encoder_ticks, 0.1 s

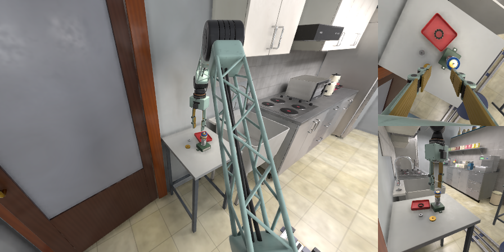R joints 28 46 79 0 55 -142, 833 -424 208, 0 0 -100, -91 -41 0, 60. Torso joints 146. Camera 56 161 780, 73 -47 -51, -54 -84 0
2364,2566,2950,2047,2675,435,60,146

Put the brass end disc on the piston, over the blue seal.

2331,2585,2939,2046,2669,468,60,146
